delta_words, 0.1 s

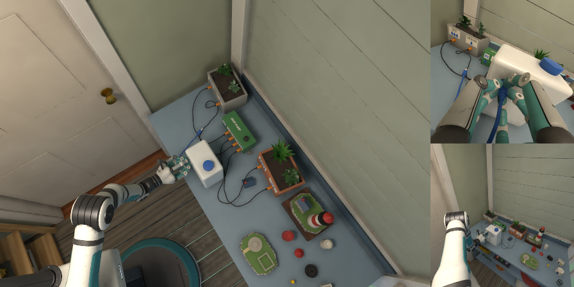R -187 1305 355, 78 22 59, 42 52 -75, 10, tips 0 -12 145, 15 -5 143, 5 13 146, -7 10 143, -10 -5 144. Base. Camera 1474, -4 95 32, 100 4 0

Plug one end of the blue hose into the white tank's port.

R right 3 down 3 away 1 tipaway 6 tipleft 4 open 4t500522485i474509480m483470473r516480481l527511477 B500500500
